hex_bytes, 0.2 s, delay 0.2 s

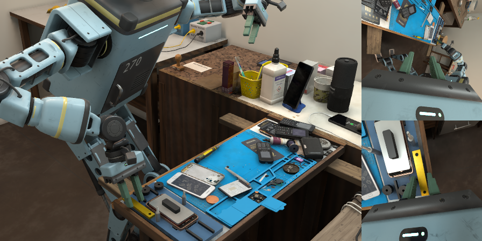R -125 740 927, 28 92 -28, -71 1 -71, 28. L 238 446 1450, -29 69 -66, -47 -70 -53, 41. Base. Camera 1535, 0 47 88, 100 0 0

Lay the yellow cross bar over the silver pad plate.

800800800800800800BFD800800800800800800A1A800800800
